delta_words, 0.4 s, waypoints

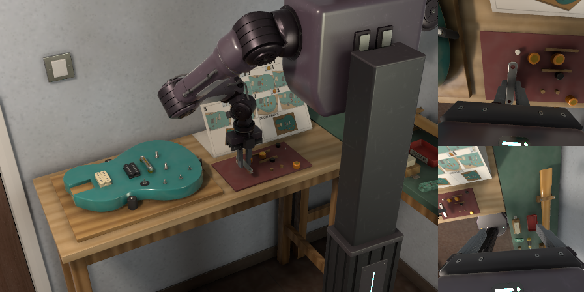R 489 637 1673, 0 100 0, 93 0 37, 110. L 50 993 1503, 0 100 0, 91 0 41, 17. Base. Camera 1045, -2 52 85, 100 3 0

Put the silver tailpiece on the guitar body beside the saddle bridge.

R left 1 tipaway 0 L left 140 up 52 near 4 ccw 1 close 17 B500500500
